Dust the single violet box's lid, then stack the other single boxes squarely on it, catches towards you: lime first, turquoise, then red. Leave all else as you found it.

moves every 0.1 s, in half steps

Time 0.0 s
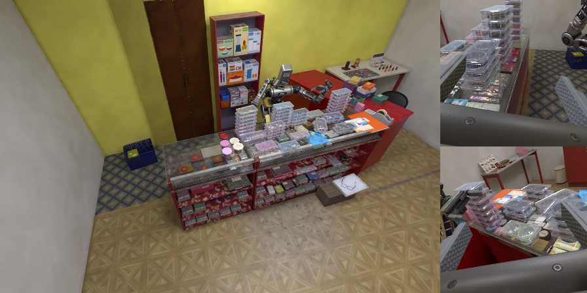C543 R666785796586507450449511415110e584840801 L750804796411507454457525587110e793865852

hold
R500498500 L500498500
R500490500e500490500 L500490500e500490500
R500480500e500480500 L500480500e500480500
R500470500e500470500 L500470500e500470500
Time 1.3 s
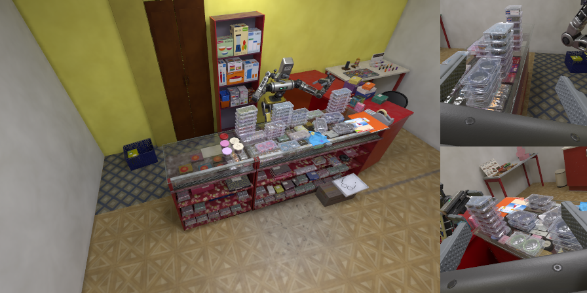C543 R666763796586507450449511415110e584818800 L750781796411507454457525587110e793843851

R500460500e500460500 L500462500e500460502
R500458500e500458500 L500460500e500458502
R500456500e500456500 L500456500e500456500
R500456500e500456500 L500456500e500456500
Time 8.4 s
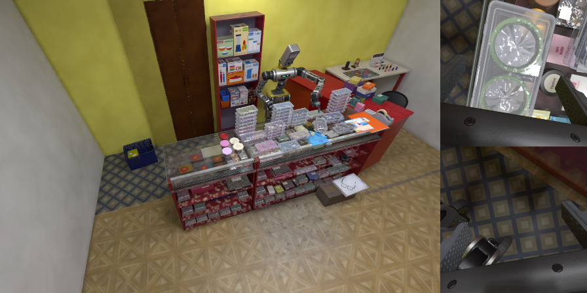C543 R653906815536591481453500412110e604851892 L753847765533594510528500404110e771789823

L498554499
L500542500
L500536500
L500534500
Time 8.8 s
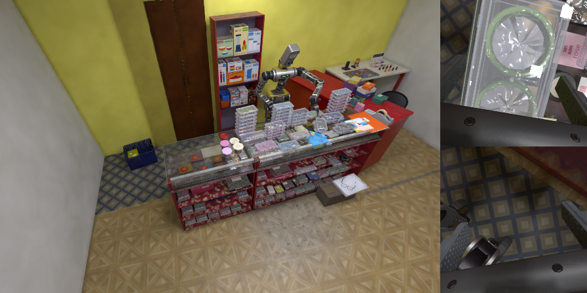C543 R653906815536591481453500412110e604851892 L753857765533594510528500404110e769794822

L500528500
L500518500
L500508500
hold
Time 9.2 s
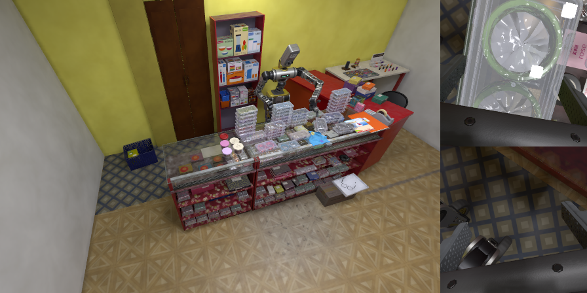C543 R653906815536591481453500412110e604851892 L753861765533594510528500404110e769796822

hold
L500500500500500500493
hold
hold
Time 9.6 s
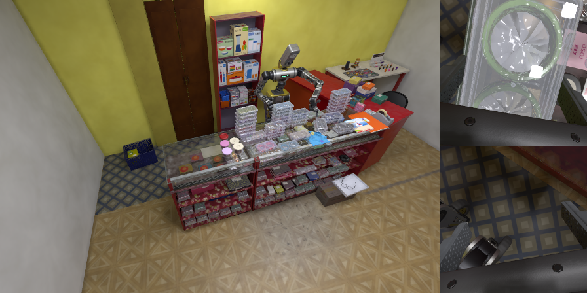C543 R653906815536591481453500412110e604851892 L753861765533594510528500404103e769796822

L498500499500500500493
hold
L500500500500500500493
hold
hold
L500500500500500500504
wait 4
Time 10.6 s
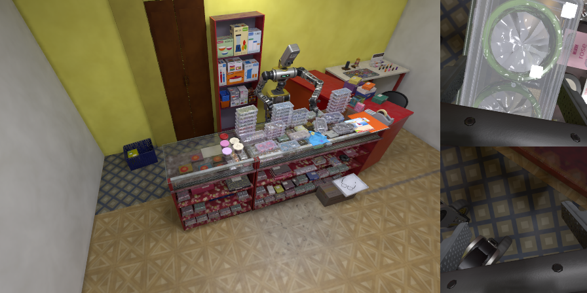C543 R653906815536591481453500412110e604851892 L753861765533594510528500404099e769796822

L499490502
L499478504
L499462504
L497446508
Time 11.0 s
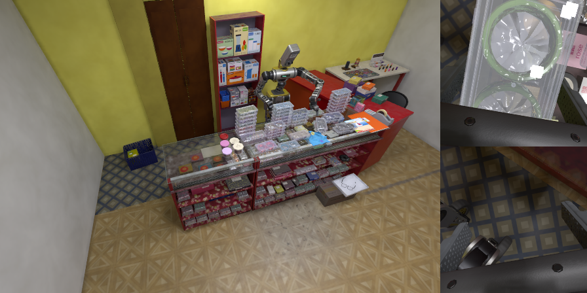C543 R653906815536591481453500412110e604851892 L753856766533594509528500404099e770794823

L495434515
L494436523
L496460518
hold
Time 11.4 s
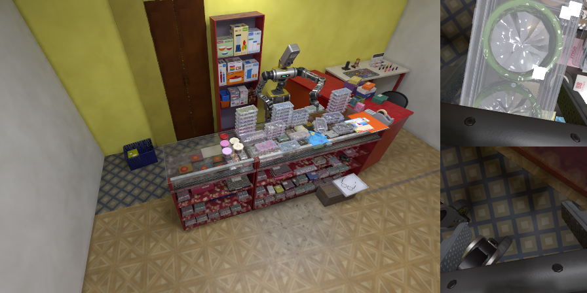C543 R653906815536591481453500412110e604851892 L752845770533594509528500404099e773788824

hold
hold
L485502531500528500500
L468504559500556500500
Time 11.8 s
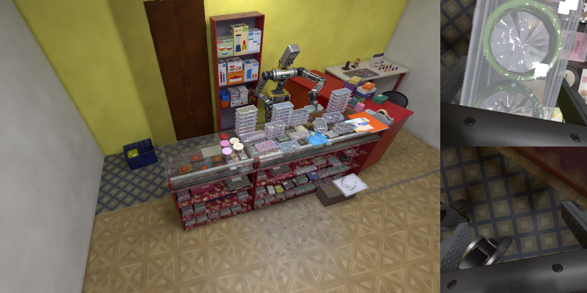C543 R653906815536591481453500412110e604851892 L749846774534594505514500401100e775788826

R500500500499500502500 L464506572500568500500
R500500500 L462506571500568500500
L459506568500566500500e533490531
L456504563502566501500
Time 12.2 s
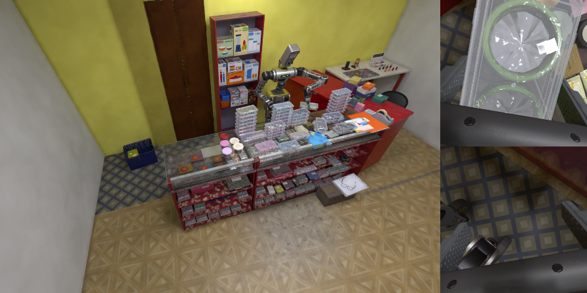C543 R653906815536591481453500412110e604851892 L741847789532594487463499407100e784788833

L455502554502568501500
L457500544502568501500
L454496534500566500500
L449490524500566500500
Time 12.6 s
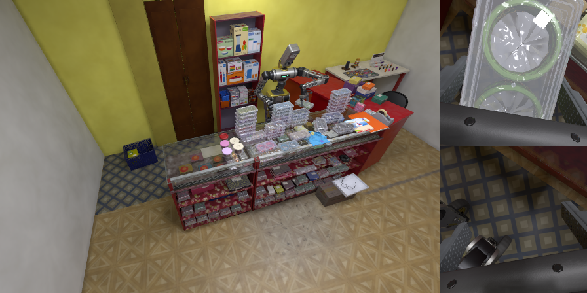C543 R653906815536591481453500412110e604851892 L731847798521594473422500437099e787787837

L447488513500566500500
L446486504500566500500e495484492
Re504500501 L447490500500566500500
L448498503502568501500
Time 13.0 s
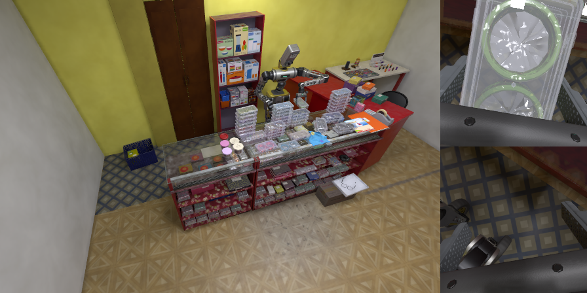C543 R653905815536591481453500412110e604851892 L719844799506594466401500483099e786785835

L452510508500568500500
L457524519500566500500
L462536529499566502500
L467546537499568502500
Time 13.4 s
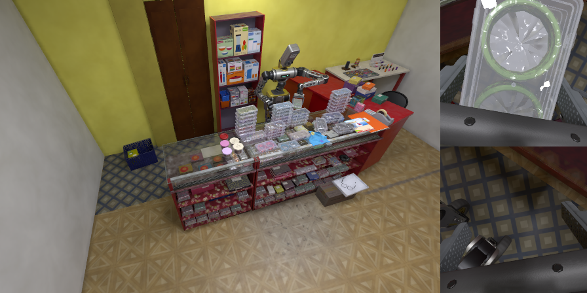C543 R653906815536591481453500412110e605851892 L710851804488594468406500534099e786787836

L472560547500568500500
L477570553500568500500e506526513
L479576558500566500500e503526510
L480578561500566500500e496530505
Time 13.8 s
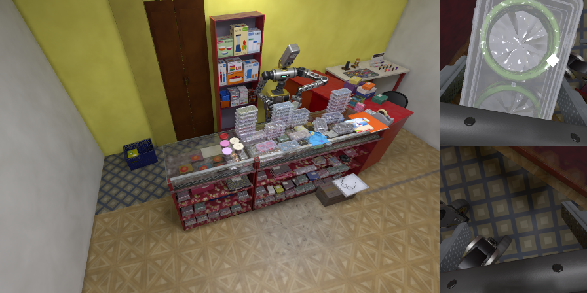C543 R653906815536591481453500412110e605851892 L705867816474594478434500575099e787793838

L480580561500568500500e492530499
L483574558500564500500e488526493
L491546537500538500500
hold
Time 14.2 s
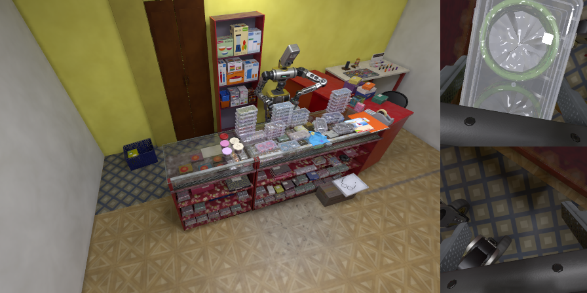C543 R653906815536591481453500412110e605851892 L702879825468594488466500594100e786799838

hold
L501498498500500500500
hold
hold
hold
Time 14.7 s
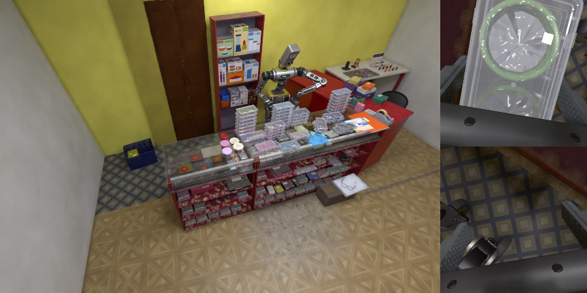C543 R653906815536591481453500412110e605851892 L702879825468594488466500594100e786799838

Le489478483
Le480456467
Le473450463
Le470450464
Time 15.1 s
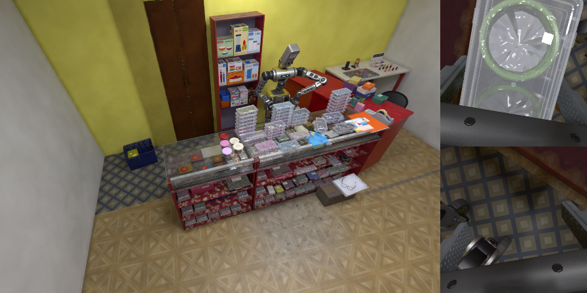C543 R653906815536591481453500412110e605851892 L702879825467594488466500594100e782792832

Le468450465
Le465456468
hold
hold
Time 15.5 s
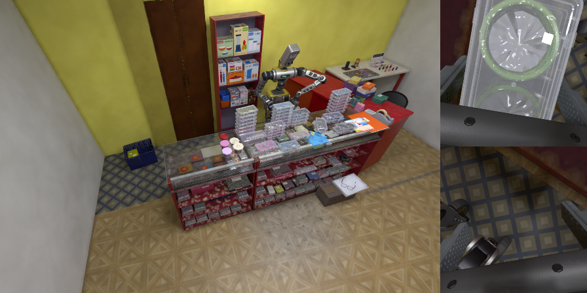C543 R653906815536591481453500412110e605851892 L702879825468594488466500594100e776783826

hold
hold
hold
Le509514510
Le528538527
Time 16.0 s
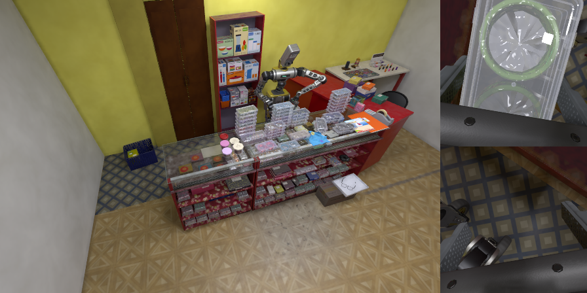C543 R653906815536591481453500412110e605851892 L702879825468594488466500594100e777784827

Le537554539
Le534558542
Le529560544
Le527560548
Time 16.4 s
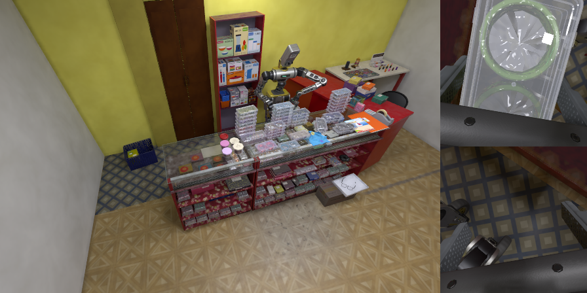C543 R653906815536591481453500412110e605851892 L702879825468594488466500594100e784796836

Le519560547
Le513560547
Le507558545
Le503556546
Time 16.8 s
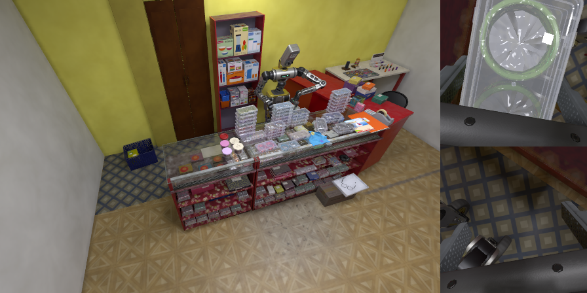C543 R653906815536591481453500412110e605851892 L702879825468594489466500594100e788809846

Le498554546
L498498499e495554545
Le490554545
Le486552544
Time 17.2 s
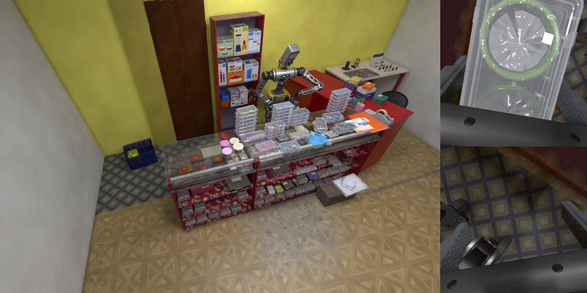C543 R653906815536591481453500412110e605851892 L702879825468594489466500594099e787821856

Le482550544
Le477550545
Le473550546
Le468552548
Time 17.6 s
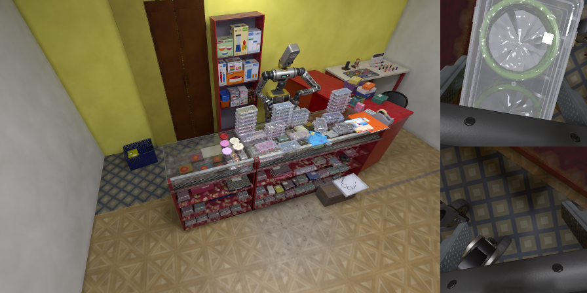C543 R653906815536591481453500412110e605851892 L702879825468594489466500594099e783832866

Le462550548
Le455548548
Le448548549
Le442546549
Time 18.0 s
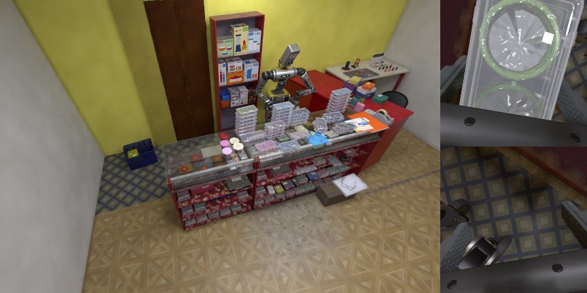C543 R653906815536591481453500412110e605851892 L702879825467594489466500594100e773843877

Le436544547
Le431540543
Le451524529
hold
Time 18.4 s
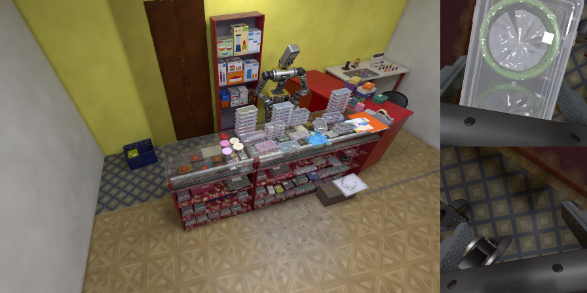C543 R653906815536591481453500412110e605851892 L702879825467594489466500594100e761851886

hold
hold
hold
Le482508508
Le456516520
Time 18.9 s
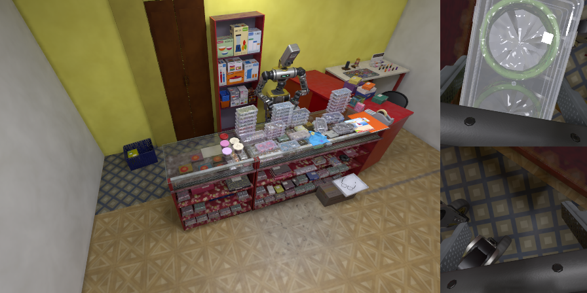C543 R653906815536591481453500412110e605851892 L702879825468594488466500594100e759851887

Le439520527
Le433518527
Le432516524
Le436510519
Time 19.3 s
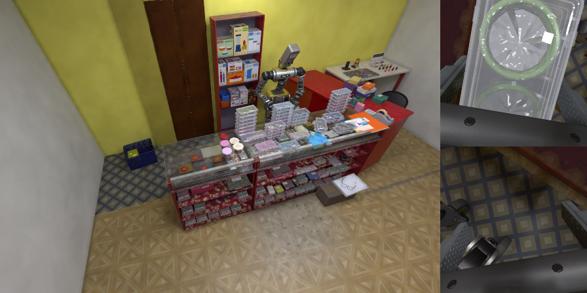C543 R653906815536591481453500412110e605851892 L702879825467594489466500594100e745855893

Le457506512
hold
hold
hold
B500500498
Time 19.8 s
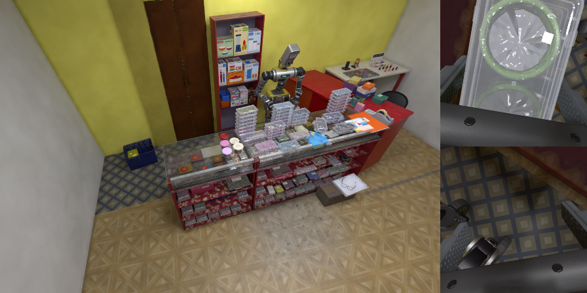C543 R653906815536591481453500412110e605851892 L702879825468594488466500594100e740856895

B501500494
B502500487
B503500479
B504500471
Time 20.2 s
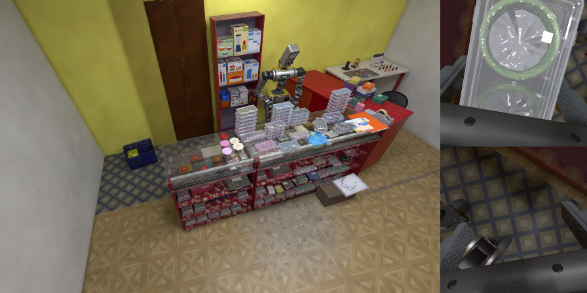C543 R650906815535591479450500414110e605851894 L699879823467594490469500595100e740856891

B505500465
B506500458
B507500452
R498500502 B507499446
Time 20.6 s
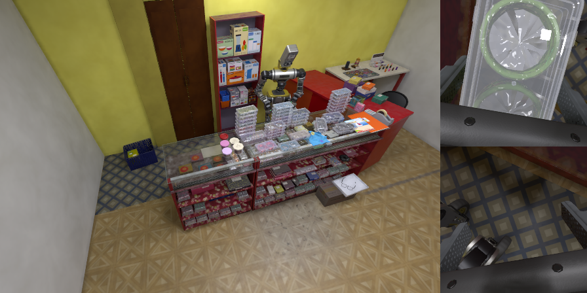C543 R642906816532591475439500421110e607851900 L692879818466594494481500598100e740856880

B508499441
B509499436
B509500432
B510500428
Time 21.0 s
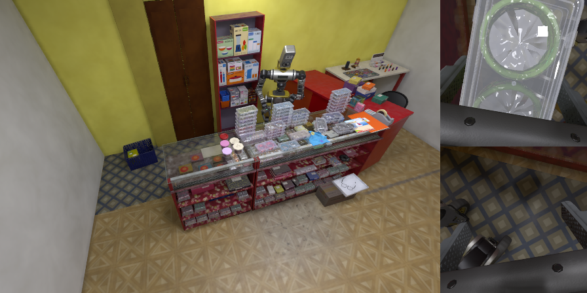C543 R629906820527591469425500434110e610851909 L678879812466594501501500600100e738856864

B510499424
B511499421
L498498500 B511499419
L500498500500502500500 B512499418
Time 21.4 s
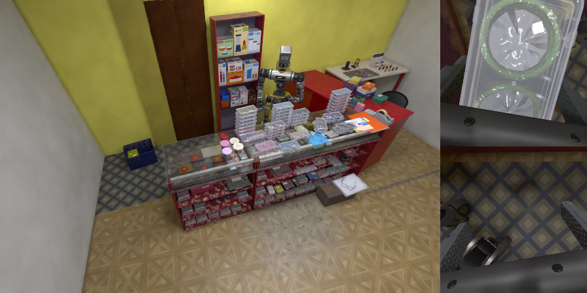C543 R614906828519591464412500453110e617851918 L660879808467594509524500597100e731856844

B512499417
L500500500 B511499417
B511499417
B511499418
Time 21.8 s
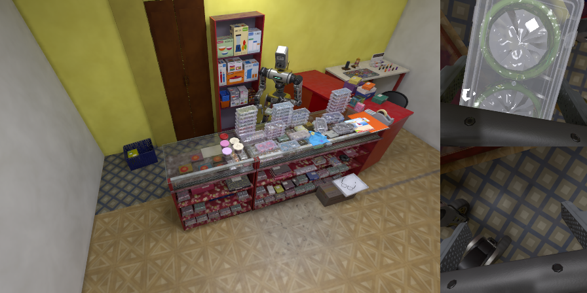C543 R601906840509591460403500477110e627851926 L641879809470594517549500587100e718856826

B511499420
B511500422
L500498500 B510500425
B510499429
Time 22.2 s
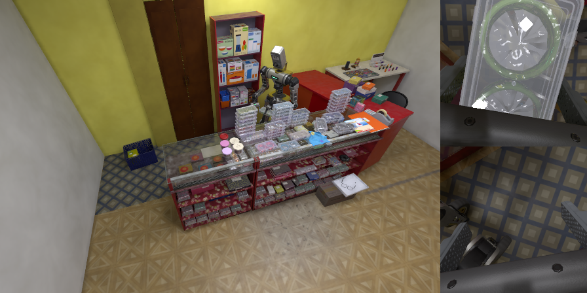C543 R592906853499591459400500501110e638851931 L624879814475594524568500573100e702856812

B509499433
B509499437
B508500442
B507500447
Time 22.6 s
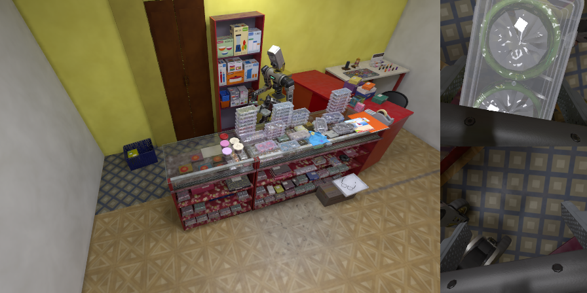C543 R587906866491591460402500520110e647851934 L610879821480594528581500559100e687856804

B506500453
B506500460
L501498498500498500500 B505500467
B504500474
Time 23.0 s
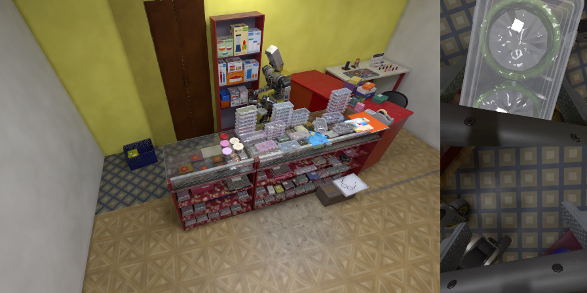C543 R585906874487591462405500533110e654851934 L603879827484594530588500548100e677856800

R501500498 B502500480
B501500487
hold
hold
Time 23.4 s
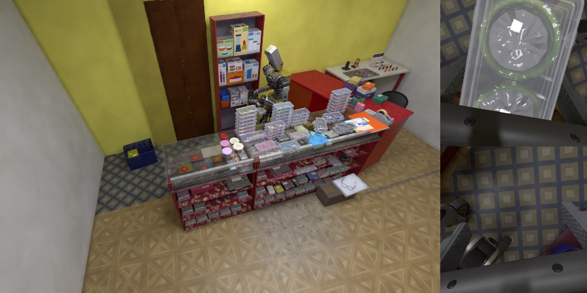C543 R585906877485591462407500536110e656851934 L601879829485594531589500545100e674856799

hold
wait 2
B501500500
B504500500
B508500500
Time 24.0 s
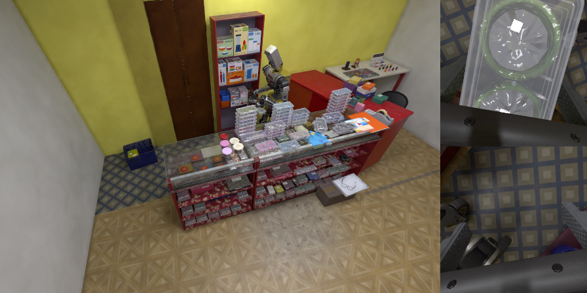C543 R584906876485591462407499536110e655851933 L600879829485594531589500545100e673856799

B512500500
B515500500
B518500501
B522500501
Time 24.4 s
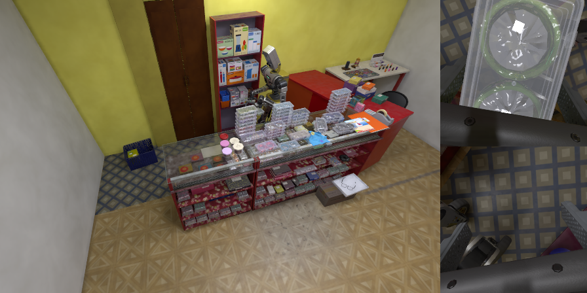C543 R578906874485591462407500536110e649851932 L593879827485594531589500545100e667856797

B525500501
B528500500
B531500501
B534500501
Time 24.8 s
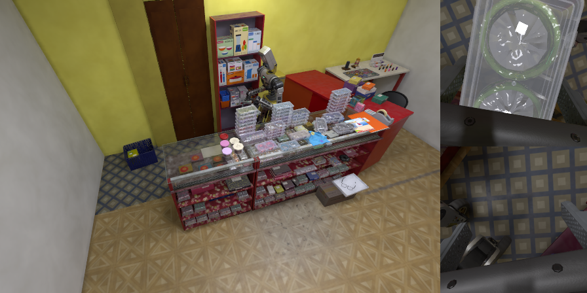C543 R565906870485591462407500536110e637851928 L581879823485594531589500545100e656856794

B537500501
B540500501
B543500501
B545500501
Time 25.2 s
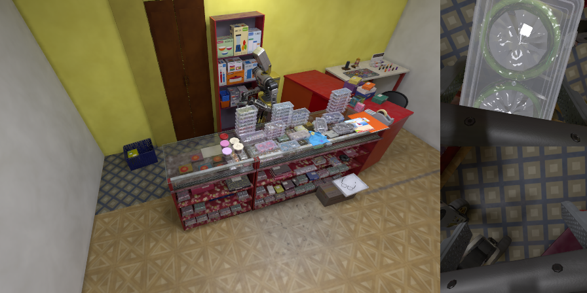C543 R548906865485591462407500536110e621851923 L564879817485594531589500546100e640856789

B548500501
B551500502
B554500502
B556500502
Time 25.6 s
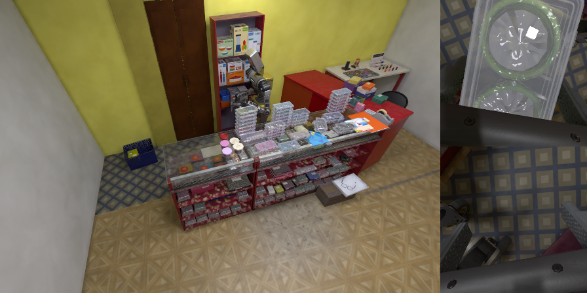C543 R526906858485591462406500535110e599851916 L542879810485594531589500546100e619856782

B558500501
B560500501
B562500502
B564500502
